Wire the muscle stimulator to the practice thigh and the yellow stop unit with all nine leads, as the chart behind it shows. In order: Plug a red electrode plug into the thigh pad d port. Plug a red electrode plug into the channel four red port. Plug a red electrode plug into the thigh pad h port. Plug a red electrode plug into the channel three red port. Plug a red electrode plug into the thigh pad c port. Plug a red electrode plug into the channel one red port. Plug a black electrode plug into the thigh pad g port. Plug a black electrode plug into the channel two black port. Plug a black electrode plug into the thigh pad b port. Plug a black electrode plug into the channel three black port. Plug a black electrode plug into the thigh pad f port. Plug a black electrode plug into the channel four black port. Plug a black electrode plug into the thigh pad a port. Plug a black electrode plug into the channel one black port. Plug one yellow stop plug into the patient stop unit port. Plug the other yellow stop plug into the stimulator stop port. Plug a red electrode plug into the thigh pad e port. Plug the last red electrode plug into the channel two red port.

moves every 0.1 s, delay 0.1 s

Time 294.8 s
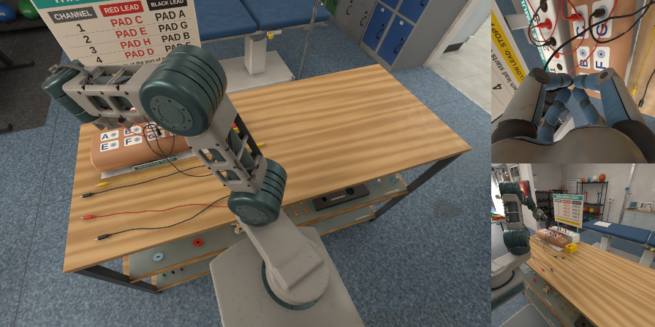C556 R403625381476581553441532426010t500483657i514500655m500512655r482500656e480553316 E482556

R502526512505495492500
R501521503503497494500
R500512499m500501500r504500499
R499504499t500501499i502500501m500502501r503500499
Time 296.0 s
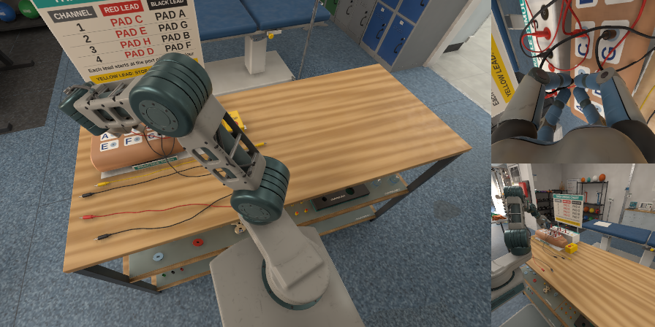C556 R405639386482580557450543425012t500483656i516500655m500513655r481500657e474558320 E482556

R501512499
R501508500
R500503500
R500501500
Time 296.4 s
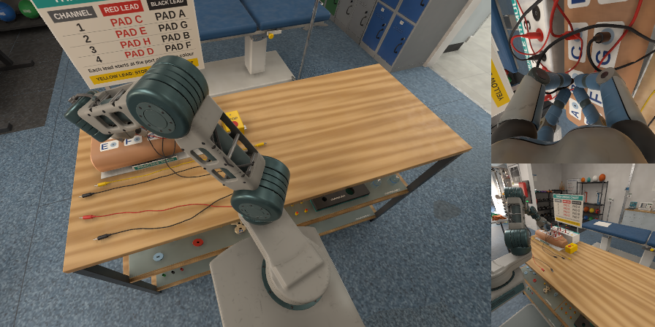C556 R405644385483580558450543425012t500483656i516500655m500513655r481500657e472559320 E482556

hold
hold
hold
R500500500500501501500
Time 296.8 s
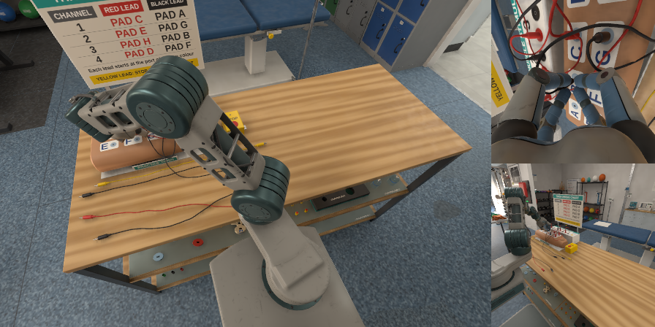C556 R405644385482580558450543425012t500483656i516500655m500513655r481500657e472559320 E482556

R500501501501501502500t500503499i498500499m500498499r505500498
R499502501501500502500
R499502501
R499502501t500503499
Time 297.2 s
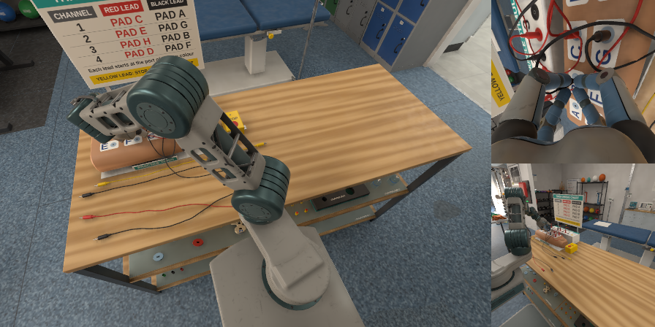C556 R405644386481579559449543426010t500483656i515500655m500512655r482500657e472559320 E482556

R499502501
hold
R500501500
R500501500
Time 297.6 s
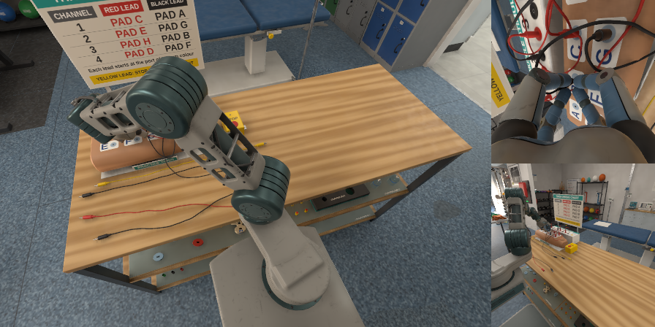C556 R405645386481579559449543426010t500483657i514500655m500512655r482500657e472560320 E482556

hold
hold
R502501501
R503502501
R503502501
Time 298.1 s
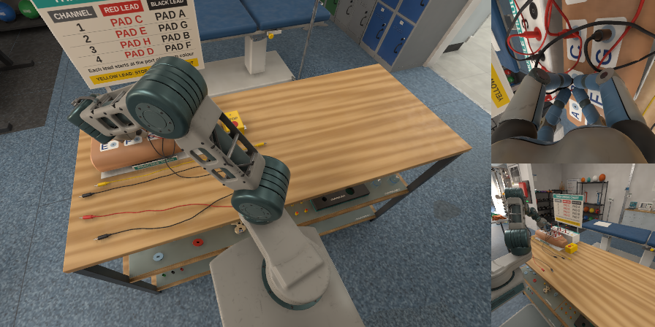C556 R405645386481579559449543426010t500483657i514500655m500512655r481500657e472560321 E482556

R501502500
R498502500t500504498i498500499m500498499r507500497
R496502499t500505498i496500498m500496498r508500496
Rt500506497i495500497m500495497r510500495
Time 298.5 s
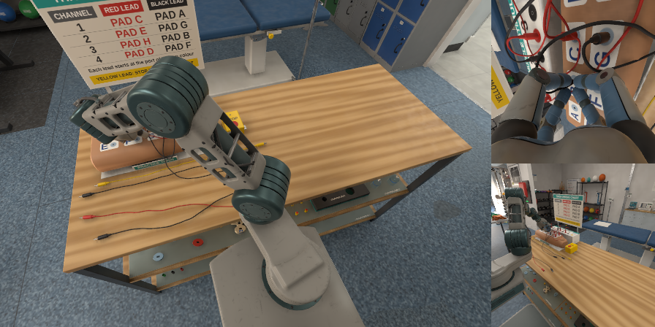C556 R405646386481579559448543426009t500484656i514500654m500511654r482500657e471560321 E482556

R498501500t500507497i494500497m500494497r511500495
Rt500507497i493500497m500494497r512500494
Rt500508497m500493497r513500494
R500501500
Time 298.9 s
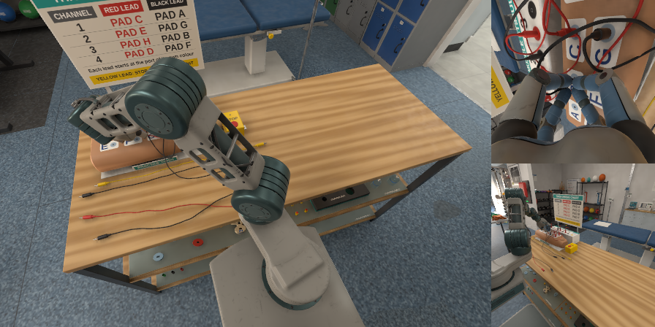C556 R404646386481579559448543426006t500484656i512500653m500509653r483500656e471560321 E482556

R502501500
R504502501t500508496i493500496
hold
hold
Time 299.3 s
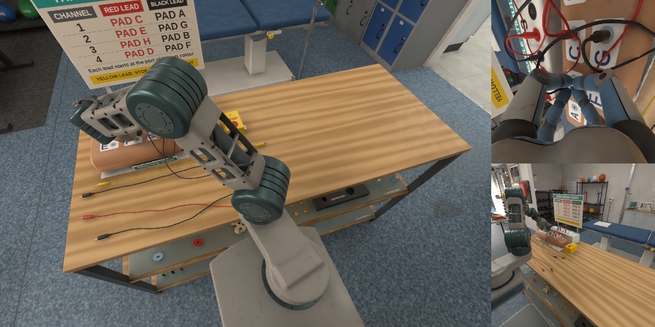C556 R405646386481579559449543426005t500485656i512500654m500509654r483500656e472560321 E482556

R498501500
R496501500
R497502500
hold
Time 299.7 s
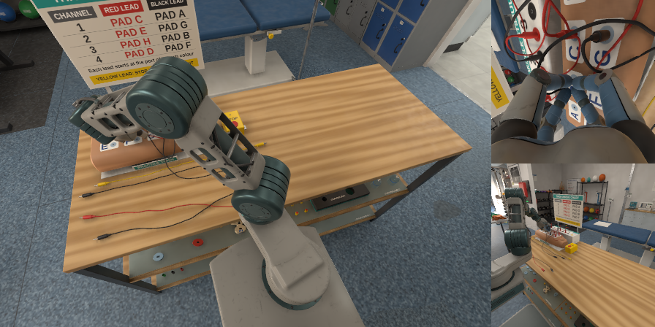C556 R404646386481579559448543426004t500485656i511500654m500509654r482500656e471560321 E482556

R501501500
hold
R501500501
hold
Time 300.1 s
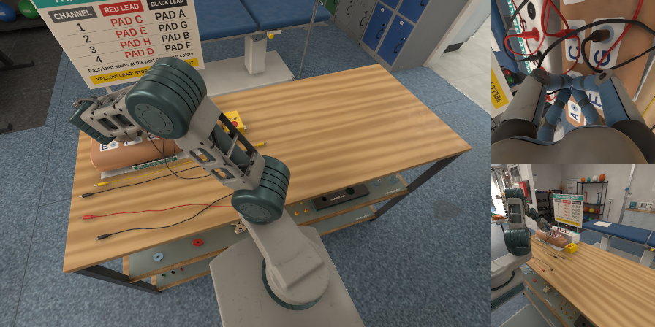C556 R405646386481579559449543426004t500486656i511500654m500509654r482500656e471560321 E482556

Rt500506498i495500498m500495498r512500495
Rt500502499i499500500m500500499r507500497
R500501500t500501500i501500501m500502501r505500498
Rt500499500i503500501m500504501r503500498
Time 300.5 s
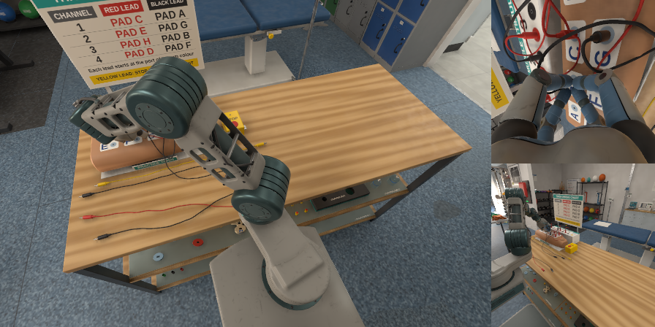C556 R405646386481579559449543426005t500486656i512500654m500509654r482500657e471560321 E482556

R500500500t500494500i508500502m500510502r498500499
R500500500t500491501i511500503m500513503r494500501
Rt500492501r494500501
Rr495500501
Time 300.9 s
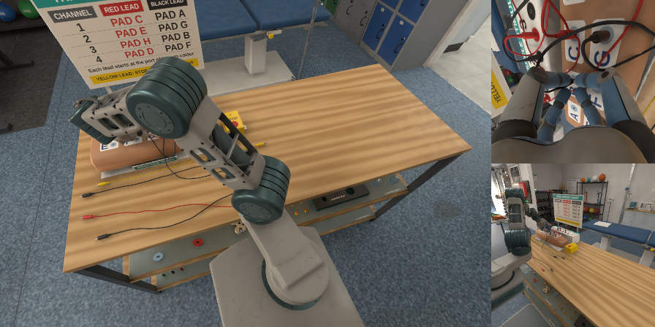C556 R405646386481579559449543426020t500480656i519500656m500518656r480500657e471560321 E482556

Rr498500500
Ri502500500
R500499501i502500500m500502500
R499499503497500499500i502500500
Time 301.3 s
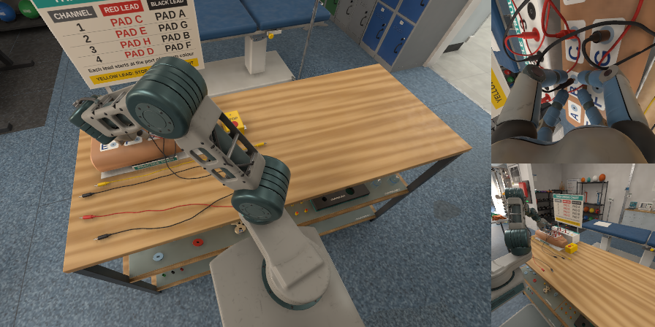C556 R405646386481579559449543426030t500475657i523500657m500523658r476500657e471560321 E482556

R498498505495500498500m500501500
R498498506494500497500
R498497506494500497500
R499498503496500499500
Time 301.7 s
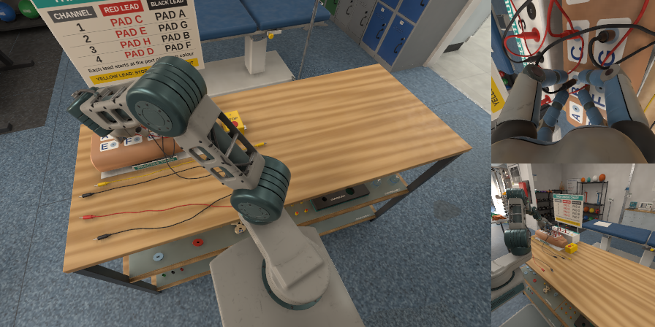C556 R404645388484583553450539423031t500475657i525500657m500525658r476500657e470561323 E482556

R500499501498500500500i499500500
hold
hold
hold
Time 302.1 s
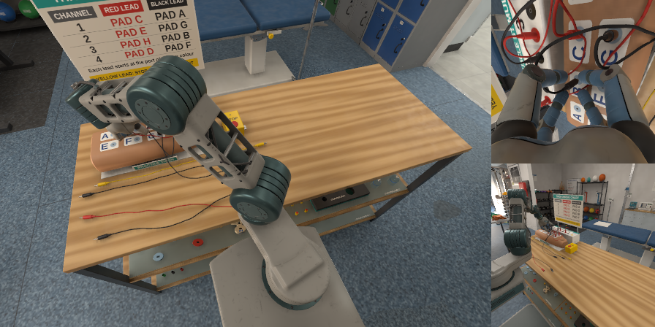C556 R404645388484585550450537422031t500475657i524500657m500525658r476500657e470561324 E482556

Rt500503500i497500500m500496500r503500500
Rt500508500i494500500m500493500r506500500
Rt500506497i491500496m500491496r509500496
Rt500505500i495500500m500495500r505500500
Ri497500501m500496501r499500501
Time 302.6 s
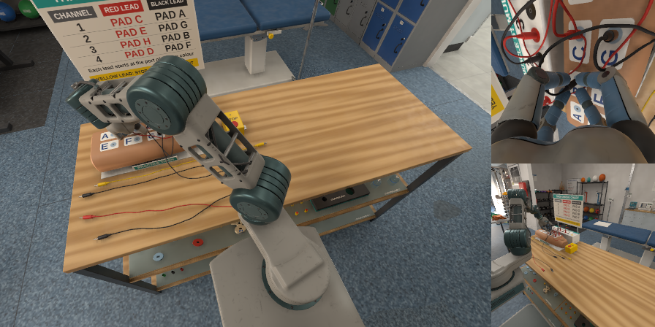C556 R404645388484585550450537422017t500481656i517500656m500517656r482500656e470561324 E482556

Rt500497502m500499502r497500502
Rt500497500i497500500m500497500
Rt500508497i491500495m500491495r511500495
Rt500516493i482500489m500481489r522500489
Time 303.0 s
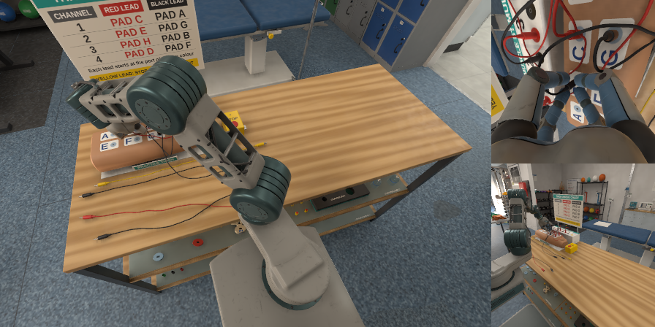C556 R404645388484585550450537422017t500480658i515500657m500515657r480500658e470561324 E482556

Rt500518491i479500486m500478486r526500485
Rt500514492i484500490m500483489r521500488
Rt500511494i488500493m500487492r516500491
R500500500t500510495
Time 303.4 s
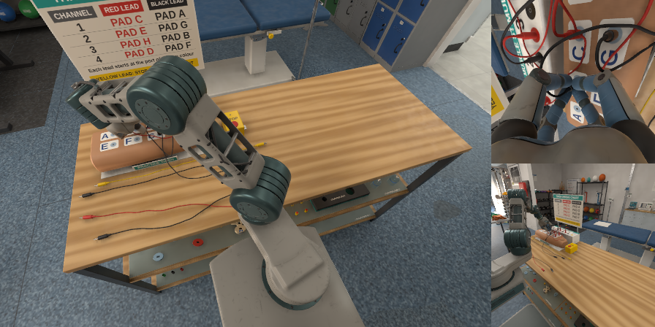C556 R404645388484585550450537422007t500485656i510500654m500510655r484500656e470561324 E482556

hold
R500501500
hold
R500502500
R500503501t500512494i486500492m500485491r519500490
R500504502t500514493i484500490m500483489r522500488
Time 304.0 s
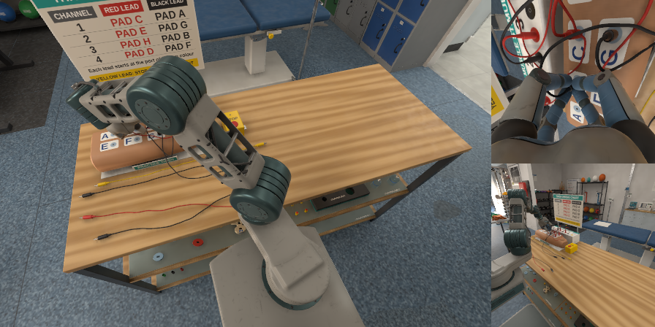C556 R404645388484585551450537422007t500485656i510500654m500510655r484500656e470562324 E482556

R500506502t500516491i481500488m500480487r524500485
R500507502
R500507502
R500508501
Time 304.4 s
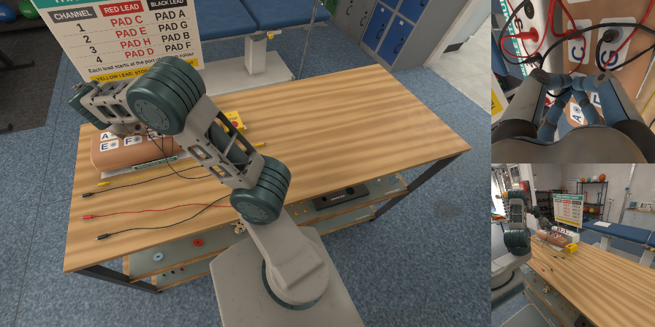C556 R404646389484585551450537422006t500485656i510500654m500510654r484500656e470562325 E482556

R500509501
R500509501
hold
hold
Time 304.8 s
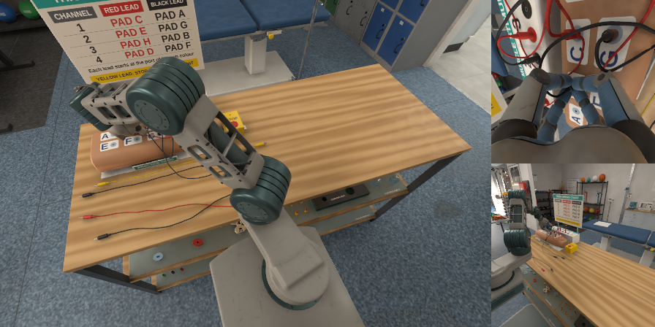C556 R403647389484585551450537422006t500485656i510500654m500510654r484500656e469562325 E482556

R500504501
R500501501
R500499501
R500499501
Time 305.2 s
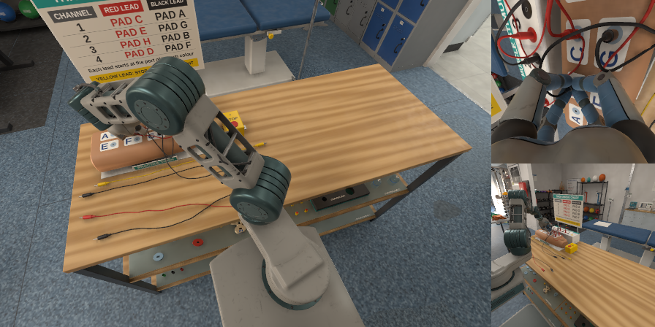C556 R404647389484585550450537422006t500485656i510500654m500510654r484500656e470562324 E482556

Rt500513493i485500491m500484490r520500488
R500499501t500510495i489500494m500488493r516500491
hold
Rt500512494i486500492m500485491r519500489
R500499501t500513493i485500491m500484490r520500489
Rt500508495i492500494m500491494r513500492
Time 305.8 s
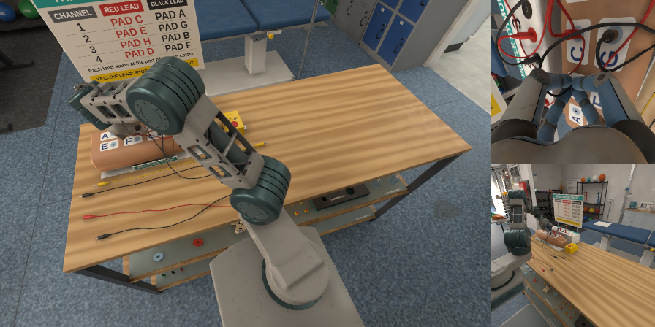C556 R404647389484585550450537422007t500485656i510500654m500510655r484500656e470562324 E482556

R500500501t500498499i505500500m500504500r501500498
Rt500491501i514500503m500514503r492500501
Rt500490502i516500505m500516504r490500502
Rt500491502i513500504r490500502
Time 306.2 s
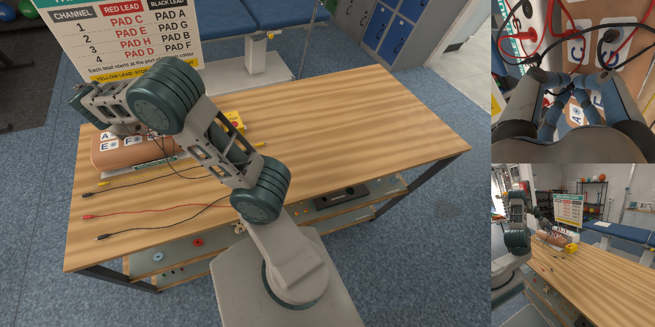C556 R404647389484585550450537422020t500479656i518500655m500518656r480500656e470562325 E482556

Rt500497501i506500502r496500501
Rm500505501
Ri504500501m500505501
R501501499i505500501m500505501
R501500498m500505502
R501498497i505500502m500505502
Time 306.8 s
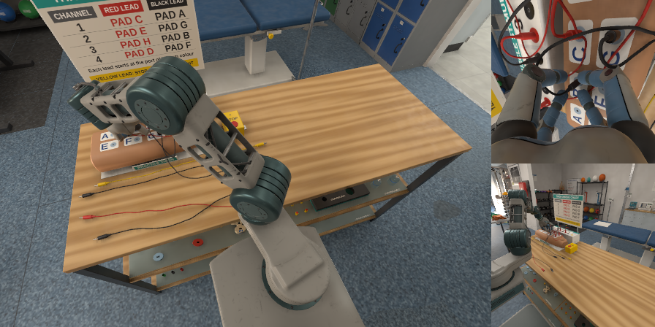C556 R404646389484585551450537422031t500474658i524500657m500524657r474500658e470562324 E482556

R501497497i504500501
R500497498
Ri499500500m500499500
Ri497500499m500497499
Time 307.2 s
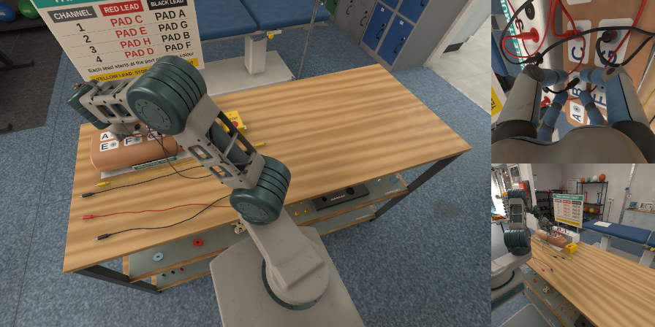C556 R404645388484585550450537422035t500474658i529500658m500529659r474500658e470561324 E482556

R501500500
hold
hold
hold
R501483496t500498500i501500500m500501500r499500500
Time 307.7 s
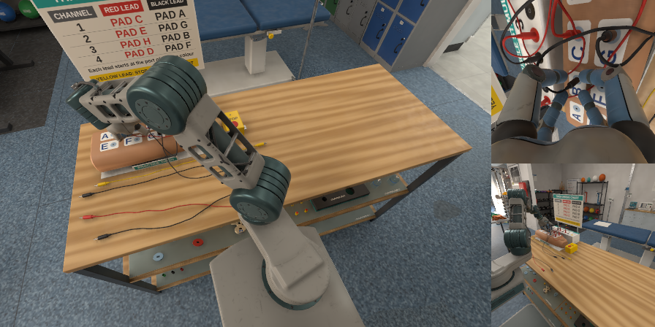C556 R404645388484585550450537422033t500474658i526500657m500526658r474500658e471561324 E482556

R503465492
R506453488500502500500
R509451486501505499500r499500500
R515455484502510499500
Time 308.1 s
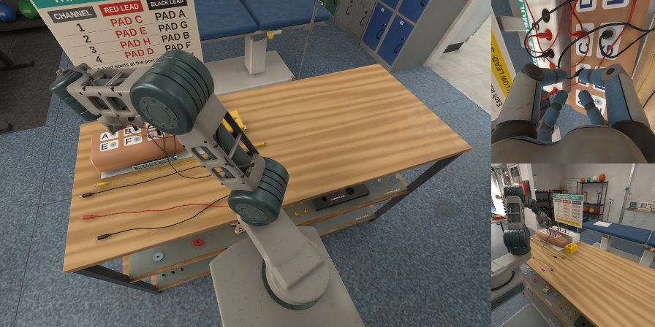C556 R406630384485585551448537423035t500473658i527500657m500527658r473500658e474557320 E482556

R522463481502514499500
R525476482503517499500
R525487485504519499500
R525495486505519498500
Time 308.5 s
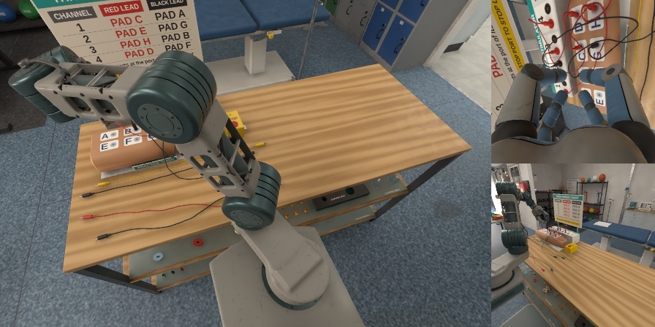C556 R417616376498582557432541439036t500472658i527500657m500527658r473500658e476553311 E482556

R526498486505519498500
R527500485504520498500
R527501485504520498500
R526503485504519498500e487500487
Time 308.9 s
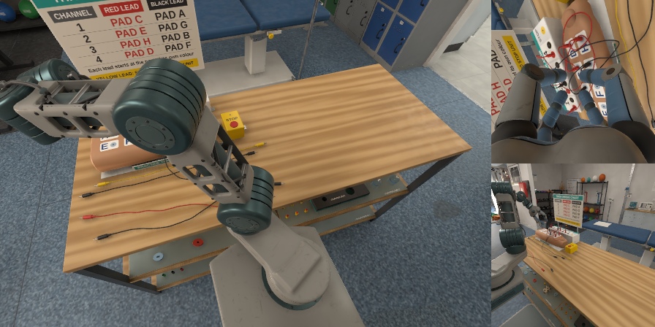C556 R428615370516579560419545463036t500472658i527500657m500527658r473500658e473553306 E482556

R526504484504519498500e486500485
R526504483504519497500e484501485
R526505484504519496500e483502485
R526507485504519496500e481502482
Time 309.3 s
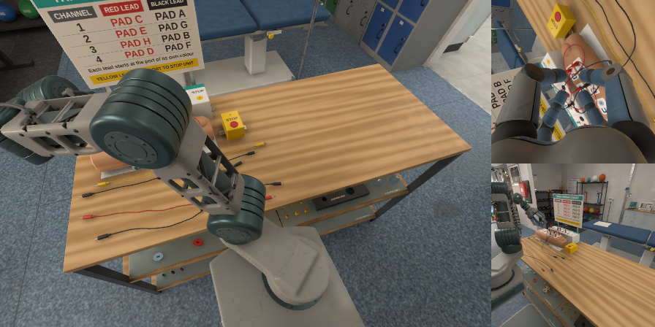C556 R438616364532575558414548485036t500472658i527500657m500527658r473500658e470552301 E482556

R526508484504519496500e479503478
R527511484505519496500e479505478
R527516485506518495500e479508482
R526526487506518495500e478511491
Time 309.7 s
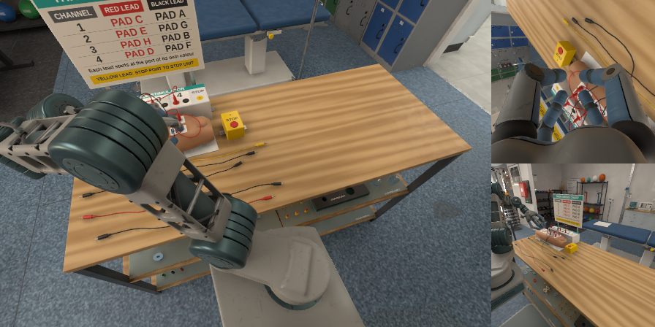C556 R450620358551569551416552512036t500472658i527500657m500527658r473500658e463553293 E482556

R524535489506517495500e479513500
R519543494505514496500
R514547499503511497500
R509543501501507498500
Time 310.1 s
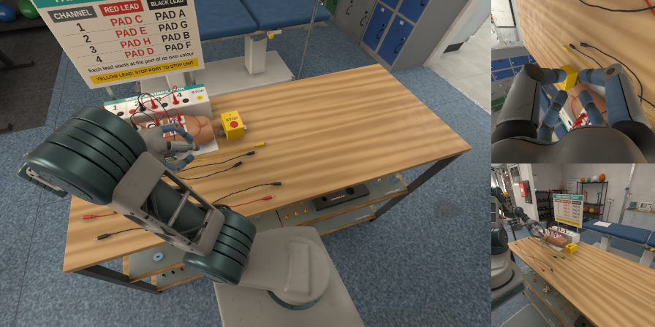C556 R460636354566561543425556535036t500472658i527500657m500527658r473500658e454558292 E482556

R505534502500504499500
R503519501500502500500
hold
hold
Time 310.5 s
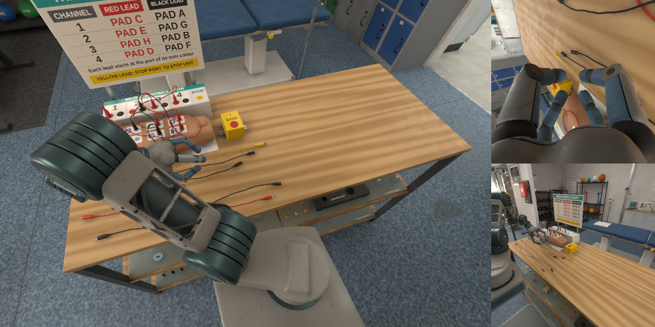C556 R462648354570560540428557540036t500472658i527500657m500527658r473500658e447565296 E482556

hold
hold
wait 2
R499499500
hold
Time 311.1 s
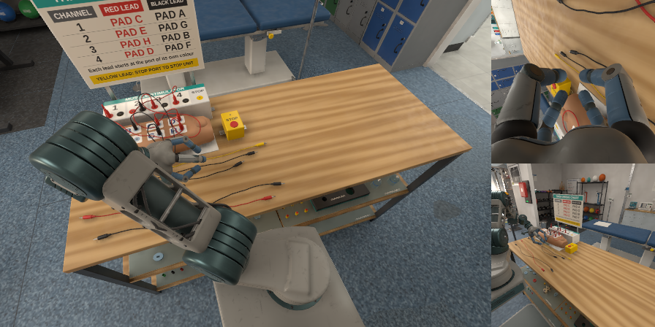C556 R462648354569560540428557540036t500472658i527500657m500527658r473500658e447564296 E482556

hold
hold
R513501509
R527502517500499500500
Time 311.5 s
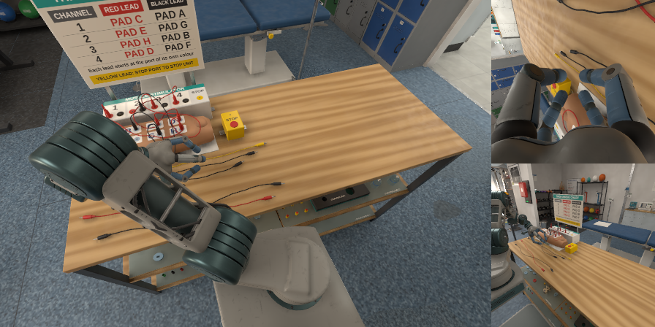C556 R462648354569560540428557539036t500472658i527500657m500527658r473500658e447564296 E482556

R536505523500498501500
R538509524500497501500
R534518522
R528527518500498500500
